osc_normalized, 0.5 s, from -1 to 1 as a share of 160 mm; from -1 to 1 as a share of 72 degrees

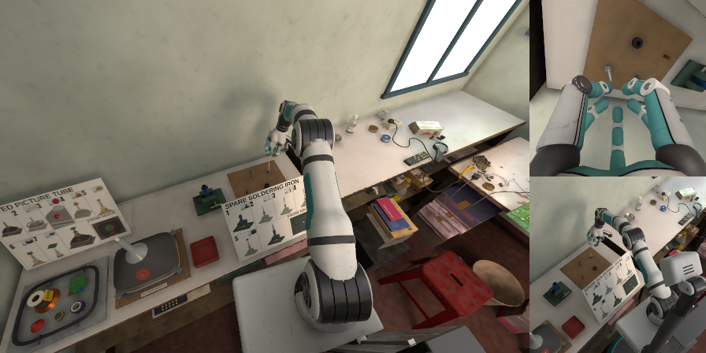R 762 -89 191, 2 25 -97, 42 88 23, 33, tips 0 -26 146, 22 -7 146, 14 19 145, -14 19 146, -22 -7 146. Base. Camera 18 165 942, 61 -17 -77, -27 -96 0

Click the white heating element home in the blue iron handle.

[0.144, 0.105, -0.445, -0.175, -0.015, 0.236, 0.54, 0.000, -0.030, 0.022, 0.074, -0.029, 0.026, 0.040, 0.053, 0.032, -0.046, 0.053, 0.026, -0.074, -0.023, 0.026, 0.000, 0.000, 0.000]
